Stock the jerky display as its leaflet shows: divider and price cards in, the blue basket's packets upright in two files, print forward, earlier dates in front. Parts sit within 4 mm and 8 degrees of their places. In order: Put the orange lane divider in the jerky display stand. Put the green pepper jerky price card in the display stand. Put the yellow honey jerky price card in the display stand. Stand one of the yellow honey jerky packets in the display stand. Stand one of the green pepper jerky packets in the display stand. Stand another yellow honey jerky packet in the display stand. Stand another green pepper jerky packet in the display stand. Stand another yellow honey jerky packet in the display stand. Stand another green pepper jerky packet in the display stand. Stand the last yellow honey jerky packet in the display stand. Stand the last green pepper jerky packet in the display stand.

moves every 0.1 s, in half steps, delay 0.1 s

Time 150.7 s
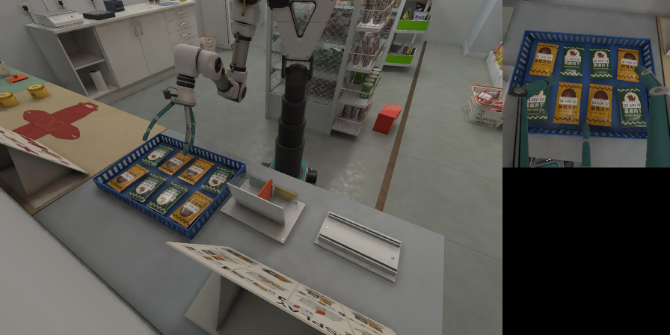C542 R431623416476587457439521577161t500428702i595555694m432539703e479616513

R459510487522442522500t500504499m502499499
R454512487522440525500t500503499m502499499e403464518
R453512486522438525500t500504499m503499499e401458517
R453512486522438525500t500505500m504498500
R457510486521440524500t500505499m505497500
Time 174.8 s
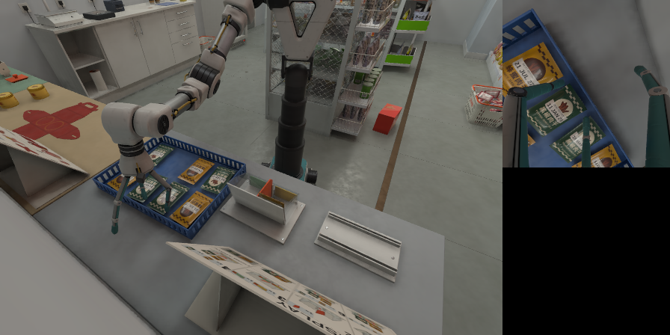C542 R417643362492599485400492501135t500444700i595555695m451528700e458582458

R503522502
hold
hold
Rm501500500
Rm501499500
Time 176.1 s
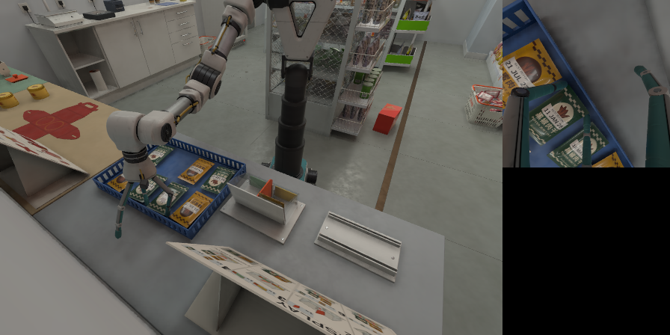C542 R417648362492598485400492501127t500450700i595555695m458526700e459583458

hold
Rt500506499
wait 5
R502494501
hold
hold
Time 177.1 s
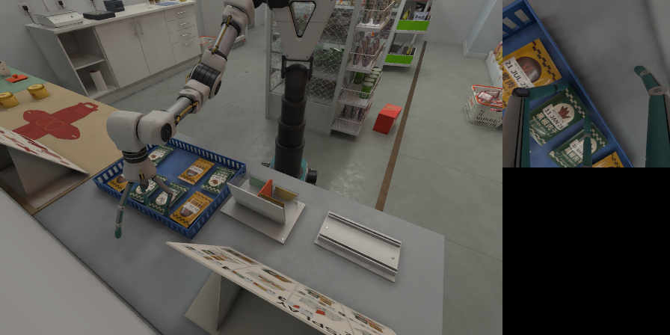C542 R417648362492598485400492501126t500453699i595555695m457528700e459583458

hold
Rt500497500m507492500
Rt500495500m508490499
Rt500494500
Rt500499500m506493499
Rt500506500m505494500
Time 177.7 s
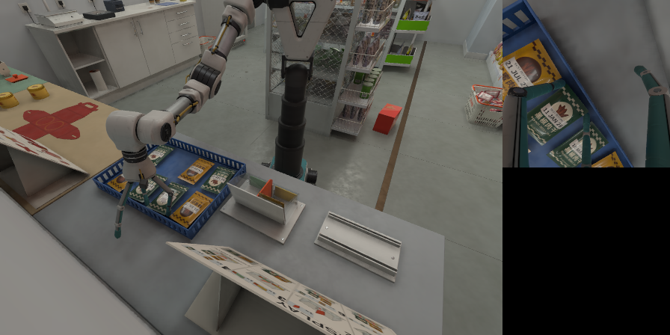C542 R417648362492598485400492501127t500445699i595555695m461523699e459582458

Rt500512500m505493500
Rm506493499
hold
Rt500505500
Rt500507499
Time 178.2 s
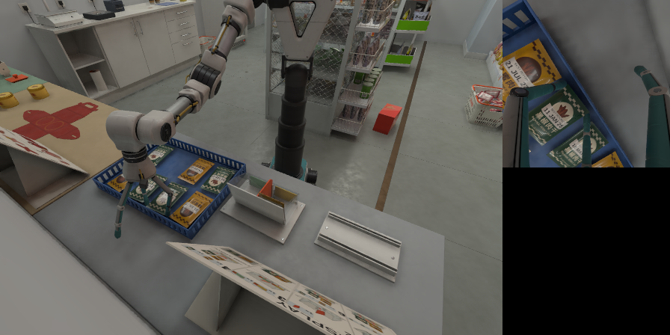C542 R417648362492598485400492501126t500448700i595555695m460524700e459582458

Rt500509499
Rt500510499
Rt500512499
R502494504
R502480504
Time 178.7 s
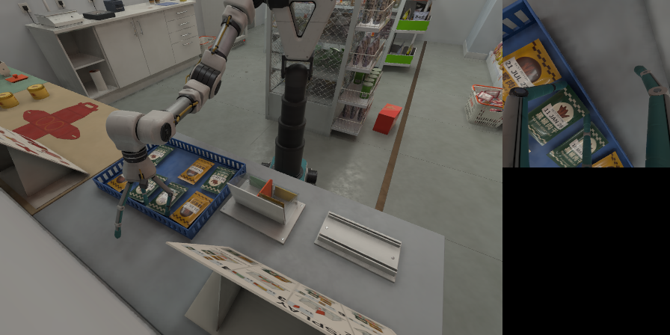C542 R417648362492598485400492501125t500450699i595555695m460525700e459582458

R502462504499500502500
R506438506495500504500e486502512
R508424510489500507500
R517410518482502510500t500496501
R531402523476502513500
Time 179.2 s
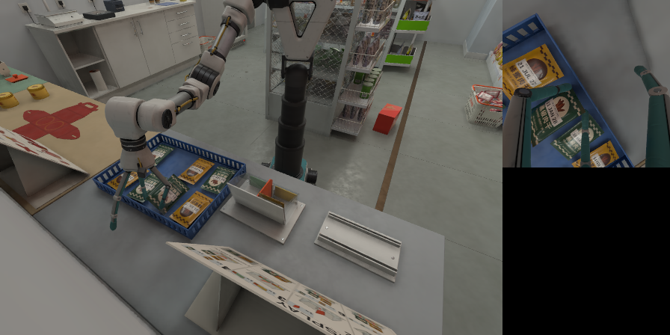C542 R417638363489598481401489502112t500459698i595555695m467516699e457584461

R555402533468502518500
R551430528475502515500
R534462521
R511488504
hold
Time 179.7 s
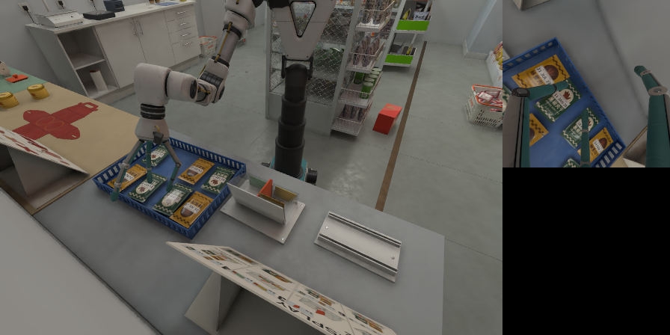C542 R424622367480591465402480506117t500451700i595555695m467516699e459595472

R502498501500500500500t500504500m502502501
Rt500510500
hold
Rt500509500
hold
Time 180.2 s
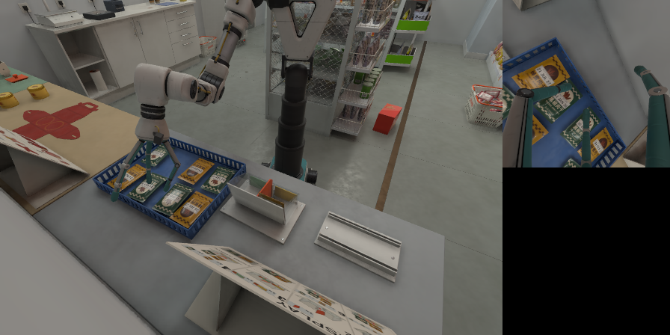C542 R424622367480591465402481506111t500460700i595555695m469518699e459595473

hold
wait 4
R511510516490496505500
R523526532478492513500
R533546550470488519500
R536556557464488521500
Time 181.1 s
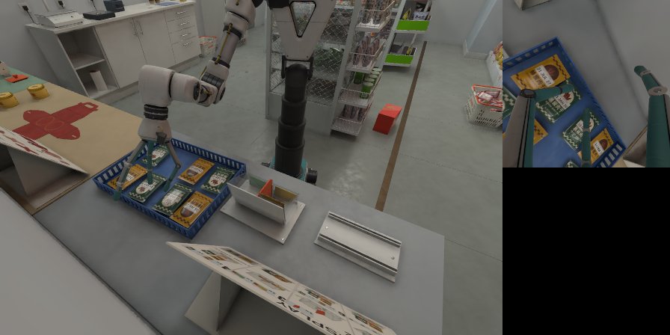C542 R425624368478589460403478505108t500464700i595555695m469518699e460598478

R531562546471490517500
R521566531479492511500
R511562516489496507500
R506558506e507510535
R505538503
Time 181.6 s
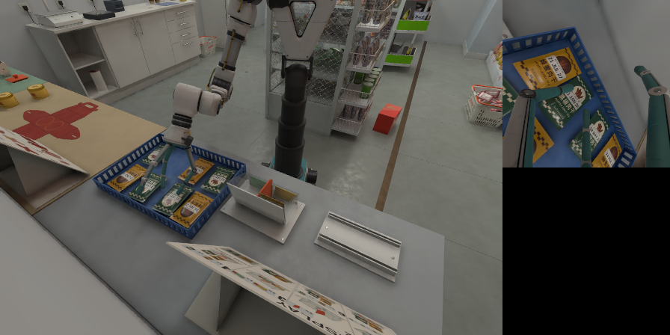C542 R430637376472577443405468503108t500464700i595555695m469518699e465610502

hold
hold
R502498501
R502498501
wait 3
R503498499
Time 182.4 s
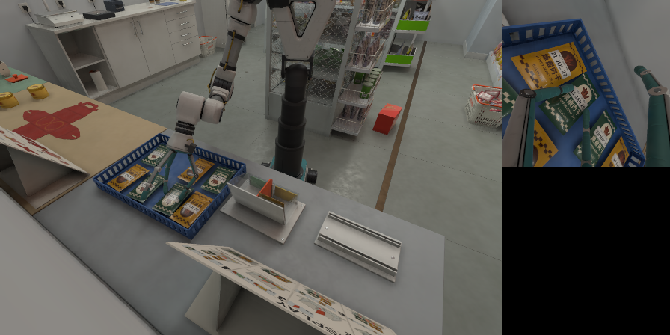C542 R430642376472577442405468504108t500464700i595555695m469518699e466610504

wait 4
R502500501
R502504501
R502508501
R502508504
R503510502m499499500
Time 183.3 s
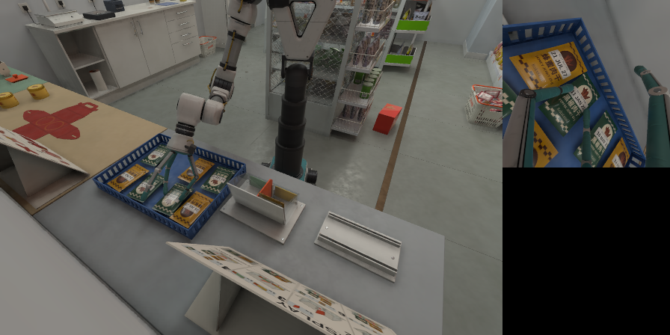C542 R430643376472576442405468504108t500464700i595555695m470519699e466610504

R502498501m497497501
Rm496495501
R502496501m495494501
Rm494494501
hold
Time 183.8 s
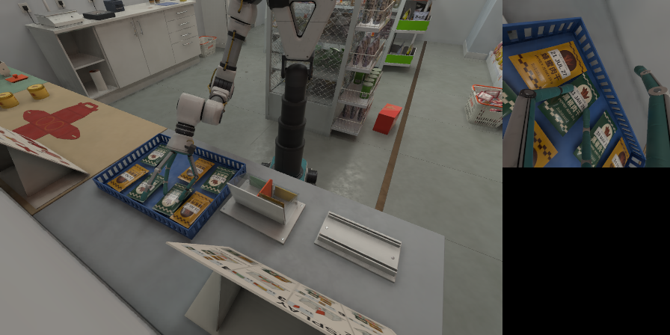C542 R430643376472576442405468504107t500464700i595555695m470517700e466610504

Rm494497500
Rm494499500
R500502504m495501500
R494502510501502498500m496502500
R486502515501506498500m499502500
R481502519501508498500m502502500
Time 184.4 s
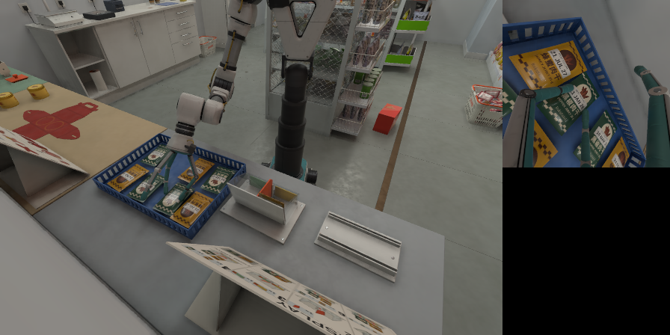C542 R430643376472577442405468504109t500464700i595555695m466518700e466611504

R484494516m505501500
R488480512500504500500m504500500
R494464506t500499500m502499500
R499452502m500498500
R502460501
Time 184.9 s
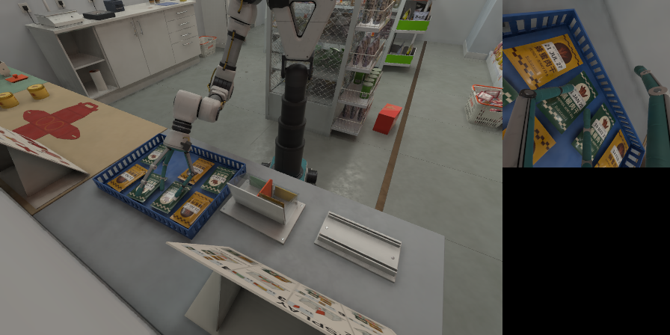C542 R426641379470577444405469507108t500464700i595555695m470519700e465610505

R502476501
hold
hold
hold
R495488485509500496500
R485480467517500491500
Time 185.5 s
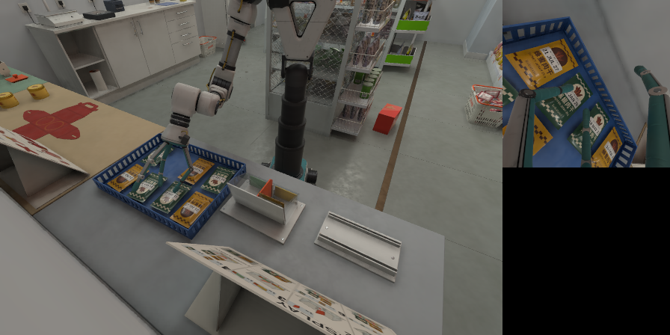C542 R426636379470577444405469507108t500464700i595555695m469518700e465610504

R474468447527500486500
R469466439532500482500
R472464446529500483500e462428377
R479470457525500485500e470436403
R488482477
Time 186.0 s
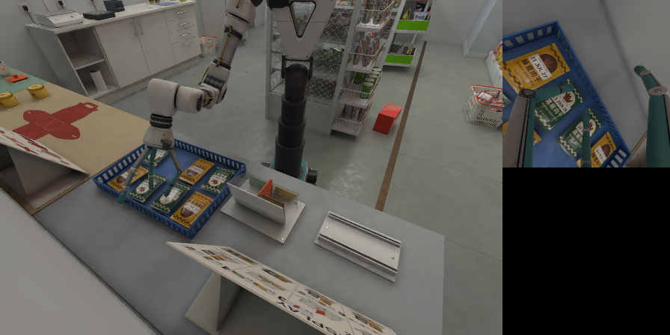C542 R421632370478588458403477503108t500464700i595555695m469518700e459600482

hold
R501494498
hold
hold
Rt500490501m491505501
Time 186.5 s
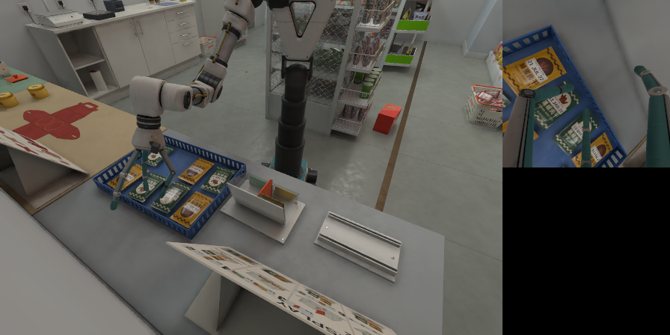C542 R420630367481591464402481501108t500464700i595555695m469518700e457595475

Rt500488501m490506501
Rt500489501m490506501
Rt500491500m492505500
Rt500492499m493504499
Rm494504499
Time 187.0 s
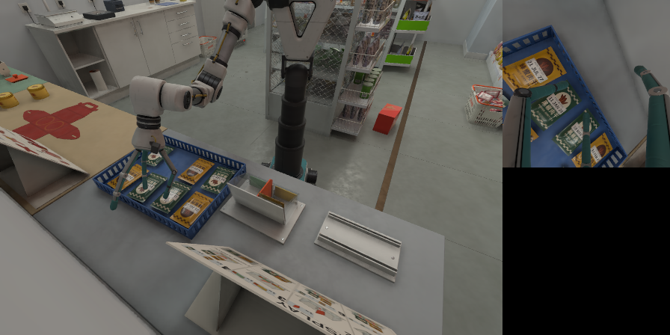C542 R420630367481591464402480501126t500450701i595555695m458524701e457595475

Rt500497499m496502499
hold
hold
R500514493510498495500
R498528485521498489500
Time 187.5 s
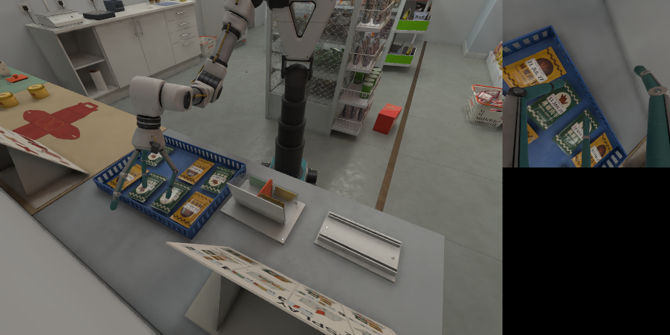C542 R420630367481591464402481501135t500444699i595555695m452528700e457595475

R496542476530496485500
R496544476531496484500
R496540484523496488500
R501536491514498492500
R502534497507500497500
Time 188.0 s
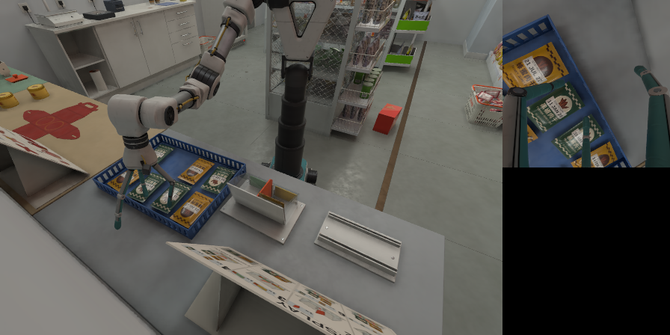C542 R419640363492598482400491496135t500444699i595555695m452528700e457585462

R503534499503500499500
R502534501
R503532502
R502522504
hold
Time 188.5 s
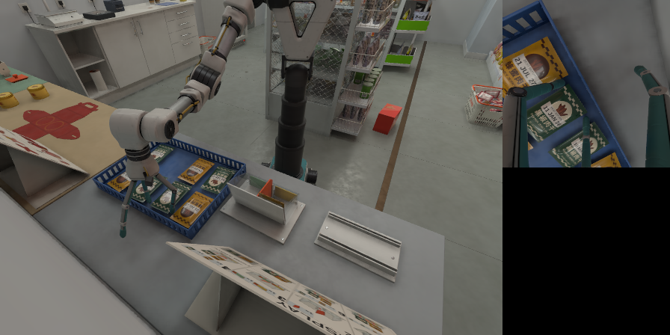C542 R419648363493599485400492496135t500444699i595555695m452528700e458584460

hold
hold
Rt500507500m510495500
Rm510494500
hold
Rt500504500m505496499
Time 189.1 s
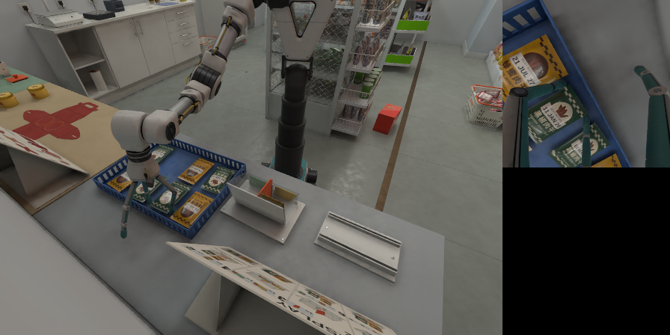C542 R419648363492599485400492496128t500448699i595555695m457526699e458584460

Rt500506500
Rt500508501m505496500
Rt500509500m505496500
R502498501
Rt500508499
Rt500507499
